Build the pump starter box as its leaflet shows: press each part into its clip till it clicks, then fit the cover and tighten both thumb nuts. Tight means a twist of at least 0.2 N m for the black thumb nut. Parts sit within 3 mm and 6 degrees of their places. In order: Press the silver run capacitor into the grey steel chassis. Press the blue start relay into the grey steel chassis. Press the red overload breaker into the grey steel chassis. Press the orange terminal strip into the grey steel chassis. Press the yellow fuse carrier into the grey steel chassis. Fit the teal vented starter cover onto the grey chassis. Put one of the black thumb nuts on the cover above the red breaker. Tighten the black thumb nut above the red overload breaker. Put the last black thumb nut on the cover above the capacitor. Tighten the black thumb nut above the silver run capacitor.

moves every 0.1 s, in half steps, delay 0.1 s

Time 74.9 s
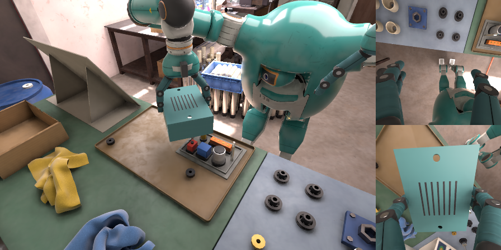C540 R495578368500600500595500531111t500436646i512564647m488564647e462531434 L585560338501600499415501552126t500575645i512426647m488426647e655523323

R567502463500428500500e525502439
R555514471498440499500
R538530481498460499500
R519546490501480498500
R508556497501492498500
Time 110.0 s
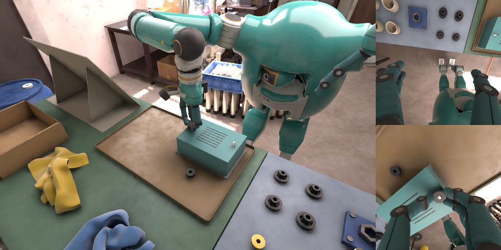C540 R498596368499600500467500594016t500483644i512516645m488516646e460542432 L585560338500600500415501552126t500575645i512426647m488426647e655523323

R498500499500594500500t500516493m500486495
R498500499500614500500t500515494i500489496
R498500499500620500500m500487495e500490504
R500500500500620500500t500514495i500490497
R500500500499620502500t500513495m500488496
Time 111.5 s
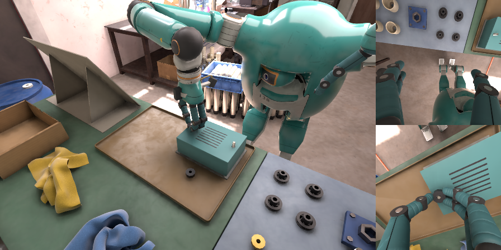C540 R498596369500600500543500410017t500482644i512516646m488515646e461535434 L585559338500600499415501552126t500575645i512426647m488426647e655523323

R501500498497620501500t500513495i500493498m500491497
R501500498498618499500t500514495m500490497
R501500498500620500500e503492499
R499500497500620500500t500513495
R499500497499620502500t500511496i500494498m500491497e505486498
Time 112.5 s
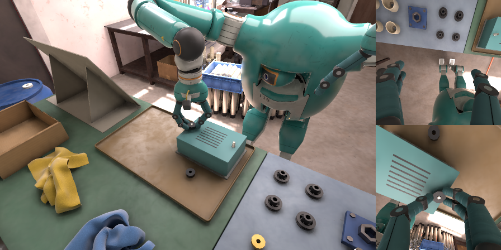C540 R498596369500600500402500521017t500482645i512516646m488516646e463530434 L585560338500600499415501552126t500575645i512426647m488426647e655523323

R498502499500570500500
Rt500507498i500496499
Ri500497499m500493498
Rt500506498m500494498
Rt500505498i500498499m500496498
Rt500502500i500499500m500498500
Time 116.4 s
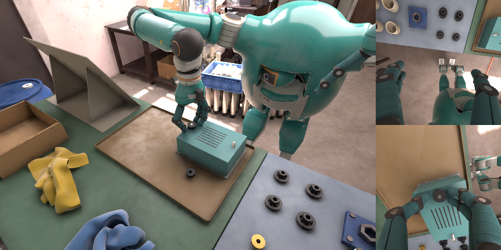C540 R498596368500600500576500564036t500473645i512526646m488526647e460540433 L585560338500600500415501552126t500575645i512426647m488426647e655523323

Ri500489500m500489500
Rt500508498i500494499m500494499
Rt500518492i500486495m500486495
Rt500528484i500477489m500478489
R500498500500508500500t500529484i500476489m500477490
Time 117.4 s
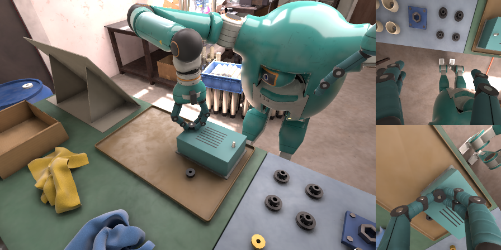C540 R498597368501600500600499503016t500484644i512518646m488515645e461538434 L585560338500600500415501552126t500575645i512426647m488426647e655524323

R501498503500614500500t500525487i500478491m500482492e504486502
R504498502500614500500t500528484i500476489m500479490
R504498502500614500500t500529483i500474488m500478489
R504496500500614500500
R504496500500614500500e504484500
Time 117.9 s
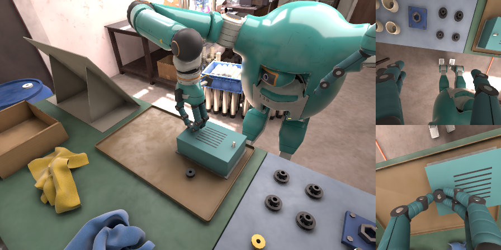C540 R497597369500600500560500420015t500484644i512517646m488514645e461536434 L585560338500600499415501552126t500575645i512426647m488426647e655524323

R504496500500614500500
R503496497499614502500
R503496497499614502500
R503496497497616501500e504486502
R502496496497614501500
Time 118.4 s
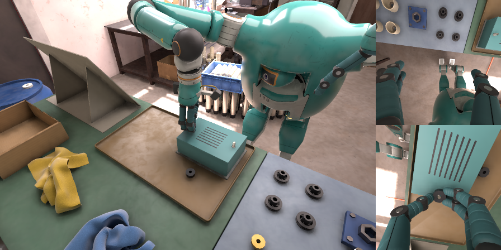C540 R498597369500600500459500409015t500484644i512517646m488514645e461534434 L585560338500600499415501552126t500575645i512426647m488426647e655523323

R502496494500614500500
R500496494500614500500
R500496494497608501500e506488496
R500496494497568501500t500529483m500485493
R500496494500528500500
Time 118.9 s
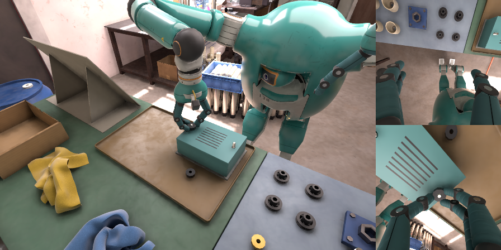C540 R498597369500600500401500489013t500484644i512518646m488510643e462531434 L585560338500600499415501552126t500575645i512426647m488426647e655523323

R498496495
hold
Rt500523488i500480491m500487495
Rt500508497i500493498m500496499
Rt500499500i500501500m500501500
Rt500498500i500502500m500502500
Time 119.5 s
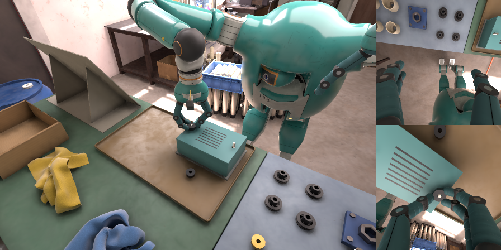C540 R499597369500600500400500500015t500483644i512518646m488512645e463530434 L585560338500600499415501552126t500575645i512426647m488426647e655523323

Rt500497500i500503500m500503500
Rt500497500i500504500m500504500
R499498497t500493500i500506500m500510501
Rt500493501m500512501
Rt500495501m500510501
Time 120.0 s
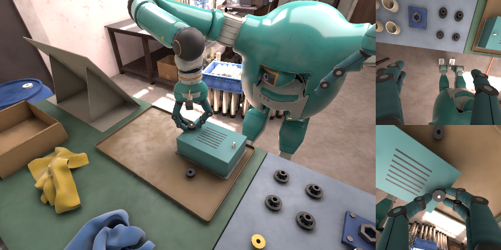C540 R498596369500600500400500501025t500478644i512523646m488518645e463530434 L585560338500600499415501552126t500575645i512426647m488426647e655523323

Rm500505501
Rm500501501
hold
R500496500500498500500
R499482497500492500500
R499470491498484499500
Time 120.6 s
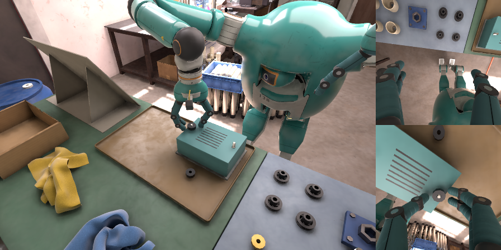C540 R498595369500600500400500500036t500473645i512526646m488526647e463530434 L585560338500600500415501552126t500575645i512426647m488426647e655523323

R500474483500468500500
R499484476500450500500
R498492469500434500500e509502473
R496498466500426500500e509502473
R497500464500424500500
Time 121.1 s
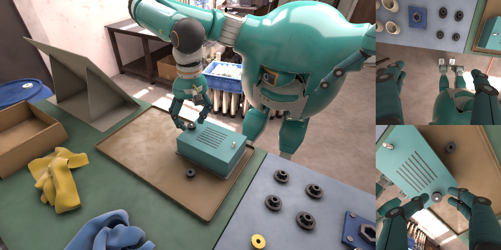C540 R498590362500600500410500457036t500473645i512526646m488526647e465530428 L585560338500600499415501552126t500575645i512426647m488426647e655523323

R497502464500424500500
R497504464500422500500
R497504464500422500500
R498506462500422500500e511508472
R498506462500422500500
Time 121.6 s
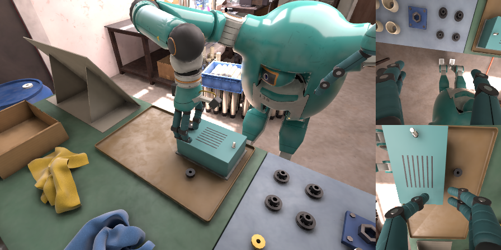C540 R497591354500600500454500411036t500473645i512526646m488526647e466533422 L585560338500600499415501552126t500575645i512426647m488426647e655523323

R497508464498422499500
R497510464498422499500
R497512464500422500500
R499514465500424500500e517510470
R499520470500434500500
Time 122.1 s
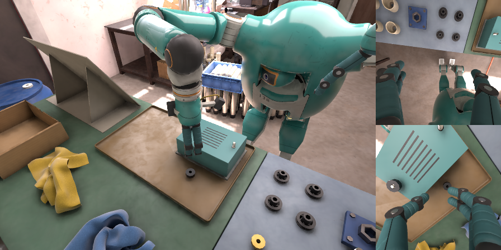C540 R497594343501600500532500405036t500473645i512526646m488526647e471538412 L585560338500600499415501552126t500575645i512426647m488426647e655524323

R497526475499444502500
R498534484499462502500
R499542491500480500500
R500528496
hold
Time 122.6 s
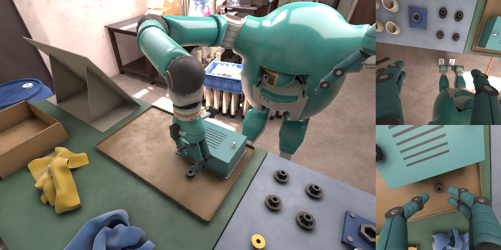C540 R496603338500600500564500424036t500473645i512526646m488526647e472543408 L585560338500600499415501552126t500575645i512426647m488426647e654524323

hold
hold
hold
R499520502
R497542503
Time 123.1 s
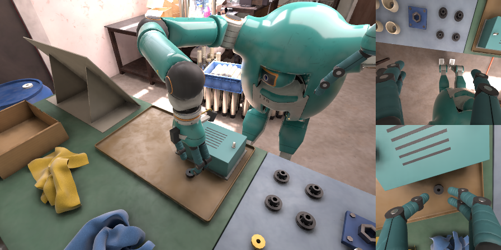C540 R496603338500600500564500423036t500473645i512526646m488526647e472543408 L585560338500600499415501552126t500575645i512426647m488426647e654524323

R497548501
R500540500
R500522500
hold
R500500500
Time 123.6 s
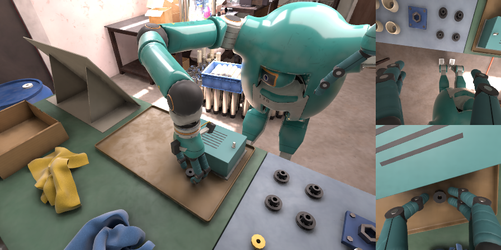C540 R496613338500600500564500423036t500473645i512526646m488526647e471548408 L585560338500600499415501552126t500575645i512426647m488426647e654524323

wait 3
Rt500508500i500492500m500492500
Rt500511500i500489500m500488500
Rt500505500i500496500m500495500
Rt500509497i500493498m500493498
Rt500520490i500485494m500484493
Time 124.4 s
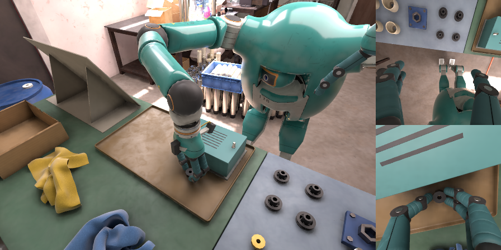C540 R496613338500600500564500423021t500481645i512519646m488519647e471548408 L585560338500600499415501552126t500575645i512426647m488426647e654524323

Rt500531482i500476489m500474488
R500486500t500532482i500475489m500473487
R500464500500498500500t500528485i500478490m500474488e504474502
R504440500498490499500t500522490i500483493m500478491
R512422503498478499500t500520491i500484494m500480492
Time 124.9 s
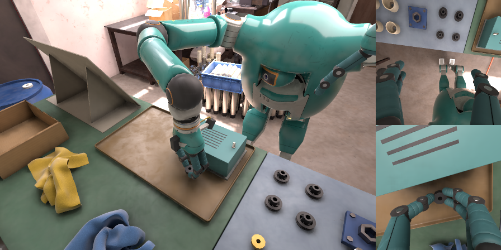C540 R496607338500600500565500424015t500485643i512516645m488518646e471546409 L585559338500600499415501552126t500575645i512426647m488426647e655523323

R522428509502462501500
R531438508500444500500
R537462511500430500500
R540472512500424500500t500522489i500483493m500479491e505490498
R542480513502422501500t500526487i500481492m500476490e509488493
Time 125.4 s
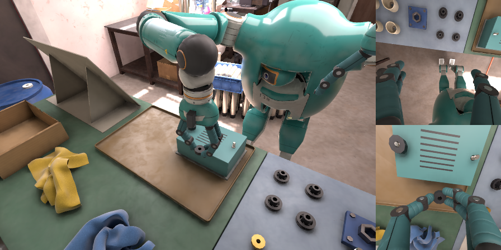C540 R504591340500600499593499464016t500484644i512516645m488518646e473539409 L585560338500600500415501552126t500575645i512426647m488426647e655523324

R542484513502420501500t500528484i500478490m500473488e507496492
R542486513500420500500t500530483i500477489m500472487e508496490
R542492513501422498500e507496492
R540494512501422498500
R540492512500420500500
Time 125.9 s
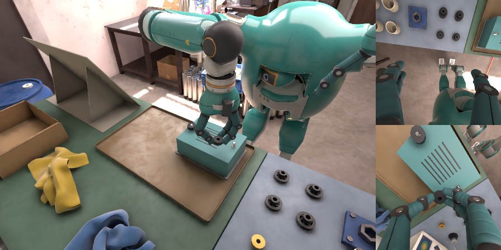C540 R516588344501600500590500543015t500484644i512515645m488518646e475537407 L585560338500600500415501552126t500575645i512426647m488426647e655524323

R540496514500422500500
R540496512501428498500
R532502511503438499500
R525508508500454500500t500524488i500481492m500476490e505502493
R516510504500472500500t500520491i500485494m500480492
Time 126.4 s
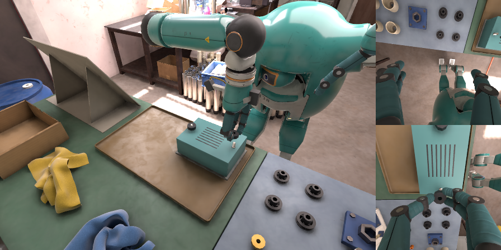C540 R525587347501600501552499586015t500484644i512515645m488518646e477539404 L585560338500600500415501552126t500575645i512426647m488426647e655524323

hold
hold
hold
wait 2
R497508501499500502500
R496516500
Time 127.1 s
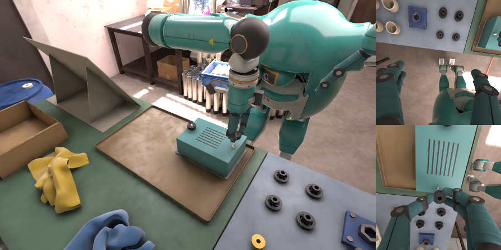C540 R526588348500600500545500589016t500484644i512515645m488518646e477539403 L585560338500600500415501552126t500575645i512426647m488426647e655523323

R496518500
R498514499
R500510500
R500508500
R500508500
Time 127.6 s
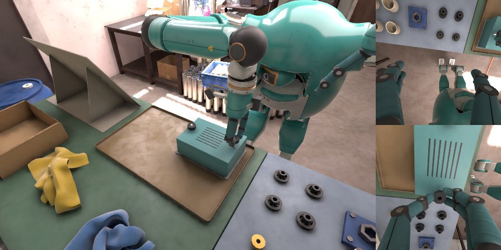C540 R526592348500600500545500589016t500484644i512515645m488518646e477541403 L585560338500600500415501552126t500575645i512426647m488426647e655523323

R500508500
hold
R500504500t500522490i500483493m500478491
Rt500520491i500484494m500480492
hold
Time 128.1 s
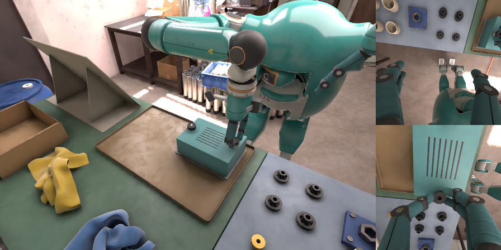C540 R526593348500600500545500589016t500484644i512515645m488518646e476541403 L585560338500600500415501552126t500575645i512426647m488426647e655523323

Ri500485494
R500504500
R500510500
R500510500
R500508500498508499500
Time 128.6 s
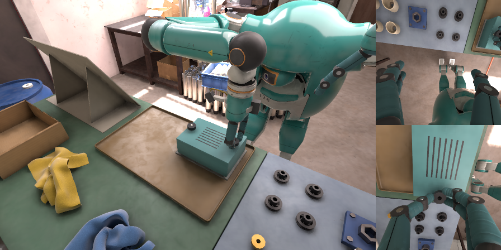C540 R526595348500600500545500589016t500484644i512515645m488518646e476542403 L585560338500600500415501552126t500575645i512426647m488426647e655523323

R499504502500548500500
R499500502499592502500e499488502
R499500502499612502500
R501500503500616500500t500524488i500483492m500478490e501484503 Le500502500
R501500503500616500500t500527486i500480491m500475489
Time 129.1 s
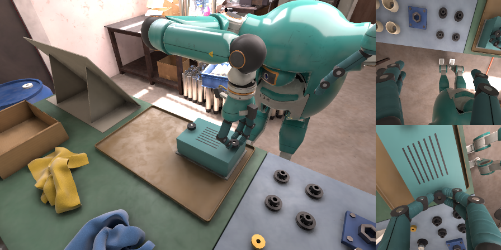C540 R526595348500600500591500542016t500483644i512515645m488517646e476540404 L585560338500600499415501552126t500575645i512426647m488426647e655523323

R502500501499616502500t500530483i500478489m500473487
R502500501499616502500e504486500
R501500498500616500500
R501500498500616500500e504484502
R501500498499618502500
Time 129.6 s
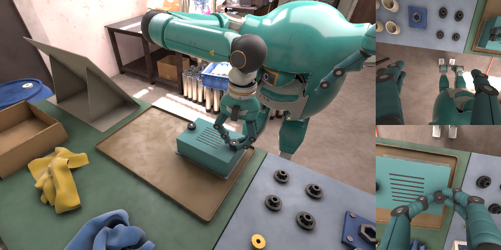C540 R526596348500600501579500439015t500484644i512514645m488517646e477537404 L585560338500600499415501552126t500575645i512426647m488426647e655523324

R501500498499618502500
R499500497500616500500e503484503
R499500497500616500500
R499500497499618502500
R497500497499618502500e506482502
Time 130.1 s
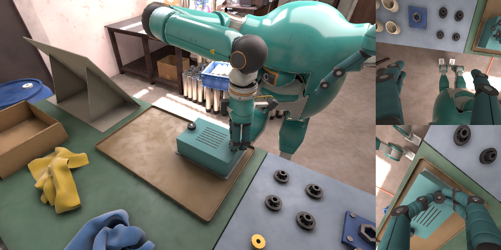C540 R527596348500600501493501400015t500483644i512514645m488517646e478533404 L585560338500600500415501552126t500575645i512426647m488426647e655523323

R497500497500618500500
R495500496500618500500e505480504
R495500496500618500500
R494500498499616502500
R494500498499618502500e507478505
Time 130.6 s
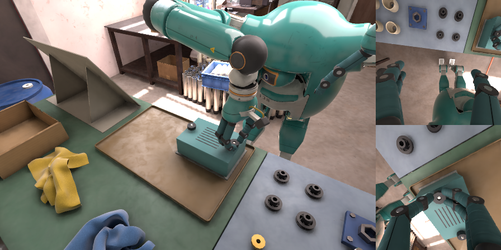C540 R527596347501600500404501471015t500483644i512514644m488517646e480528405 L585560338500600499415501552126t500575645i512426647m488426647e655523324

R494500500499618502500
R494500500499610502500
R496500500500568500500
R496500500500524500500
hold
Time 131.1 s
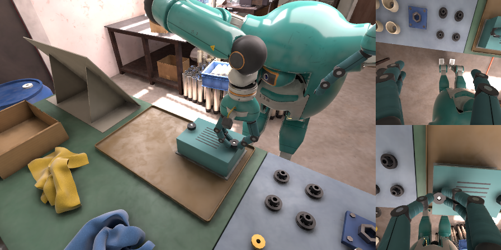C540 R526596347501600500415501552015t500483644i512514644m488517646e481525405 L585560338500600500415501552126t500575645i512426647m488426647e655523324

hold
R496500500500498500500t500524488i500484493m500479491
R496500500500496500500t500508497i500494498m500493498
R497500501500492500500t500499500i500501500m500501500
R497500501500482500500t500498500i500502500m500502500
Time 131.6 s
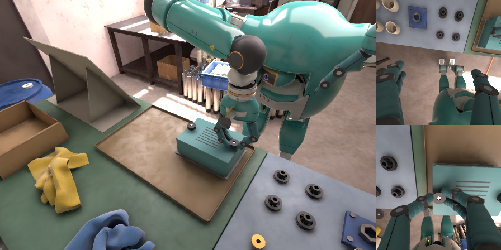C540 R526596347501600500414501552017t500482645i512514645m488517646e481525406 L585560338500600499415501552126t500575645i512426647m488426647e655523324

R498500499500444500500t500498500i500503500m500504500e499506497
R500502500500406500500t500497500i500504500m500504500
R503502503500386500500t500494500i500508501m500507500
R501500503500382500500t500493500i500508501e494516498
R501498503500382500500t500495500i500507501m500504500
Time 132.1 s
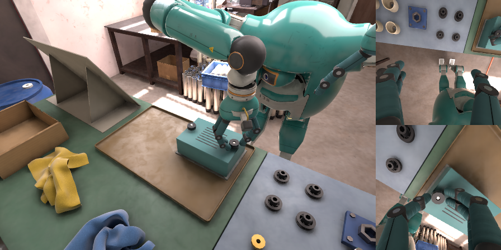C540 R526596347501600500404500472032t500474645i512522645m488524646e479528405 L585560338500600500415501552126t500575645i512426647m488426647e655523323

R502498501500382500500i500504501m500502501
R499500502500384500500e494516498
R499502502502384501500
R499500502500382500500i500501500
R499502502501382498500e496514498
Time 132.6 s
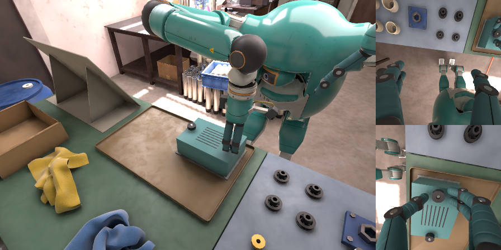C540 R526596348500600500471500404037t500472645i512526646m488526647e478532405 L585560338500600499415501552126t500575645i512426647m488426647e655523324

R499500502500382500500
R500498500500382500500
R498498499502382501500
R498500499502384501500e499510497
R500502500500384500500
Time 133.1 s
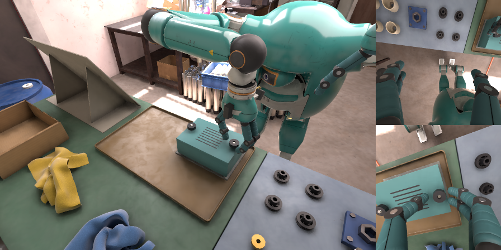C540 R526596348500600500579501439037t500472645i512526646m488526647e477537404 L585560338500600499415501552126t500575645i512426647m488426647e655523324

R500500500500382500500
R498500499500382500500e499512497
R499500497501382498500
R499500497500382500500
R501500498500384500500e502508496
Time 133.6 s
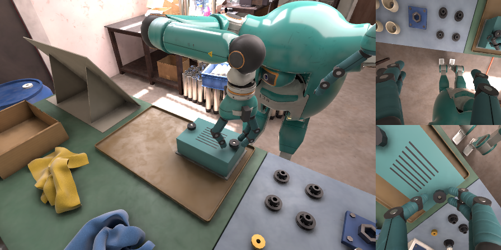C540 R526595348500600500590500543037t500472645i512526646m488526647e476541404 L585560338500600499415501552126t500575645i512426647m488426647e655523323

R503500499500384500500
R503498499500382500500
R500500500500380500500e498510499
R500500500500382500500
R500500500500382500500
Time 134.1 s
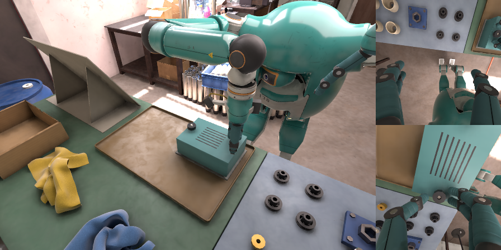C540 R526595347500600499514501599037t500472645i512526646m488526647e476543403 L585560338500600499415501552126t500575645i512426647m488426647e655523324

R502500501500390500500e502508496
R503500499500432500500
hold
R500500500500496500500
hold
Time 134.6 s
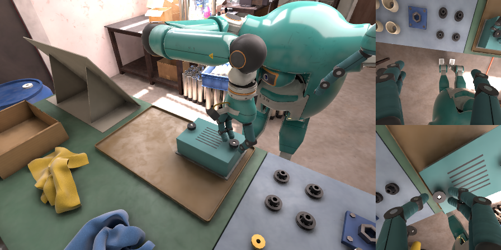C540 R526595347500600499452501588037t500472645i512526646m488526647e476545403 L585560338500600500415501552126t500575645i512426647m488426647e655523323

hold
Rt500503501i500497501m500496500
Rt500510501i500491501m500495500
Ri500495500m500495500
Rt500506500i500494500m500495500
Ri500498499m500499499
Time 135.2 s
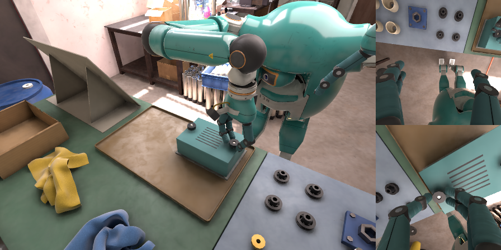C540 R526595347500600499452501588024t500480646i512521647m488522647e476545403 L585560338500600499415501552126t500575645i512426647m488426647e655523323

Rt500506498i500495499m500496499
R500500500500508500500t500511495i500492497m500493497
R500500500500550500500t500515493i500489496m500490497
R497500501500594500500t500514494e502488501
R497500501500612500500t500514495i500489497m500491498
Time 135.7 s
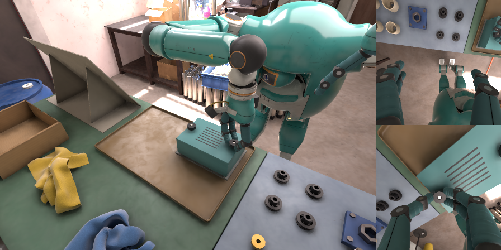C540 R526596347500600499476501597018t500483645i512517646m488517645e476545403 L585560338500600500415501552126t500575645i512426647m488426647e655523323

R497498501500618500500t500515494i500489496m500491497
R499498502500620500500e500486500
R499500502500620500500t500514494
R499498502499618502500t500513495i500490497m500493498
R499498502499618502500e501488503
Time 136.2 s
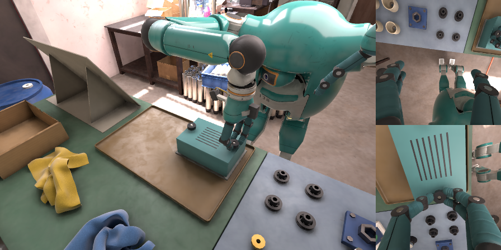C540 R526596347500600500576500565017t500483645i512517646m488517645e476542403 L585560338500600500415501552126t500575645i512426647m488426647e655523323

R500500500500618500500t500512495i500491497
R500500500500618500500t500511496m500493498e500486504
R500500500500618500500i500491497m500494498
R500500500499618502500t500510496e503480503
R500500500499620502500i500492497
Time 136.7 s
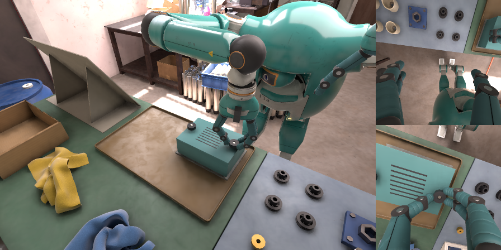C540 R526596348500600501588501452017t500483645i512517646m488517646e477538404 L585559338500600499415501552126t500575645i512426647m488426647e655523324

R500500500500620500500
R499500497500618500500e504486502
R499500497499618502500
R498500499499618502500
R498500499499618502500e503484503
